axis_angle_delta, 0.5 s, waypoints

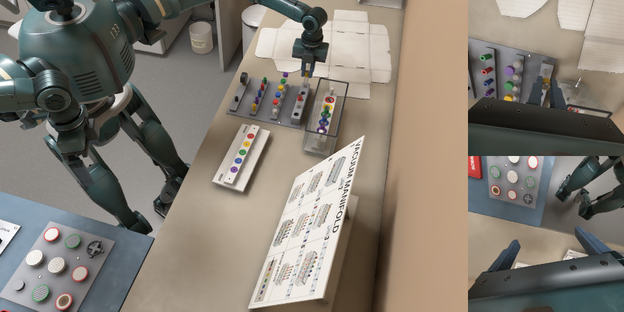R 300 -207 308, 0 -1 -100, -74 68 -1, 110. L 426 555 100, 0 0 -100, 94 35 0, 15. Base. Camera 908 -399 992, -41 46 -79, 78 62 -4

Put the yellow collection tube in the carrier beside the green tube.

right position: 0.0 0.0 0.0
left position: 2.7 -1.5 8.8; rotation: -0.07 -0.28 -0.96 0.5; gripper: 1.1
base: 0.0 0.0 0.0
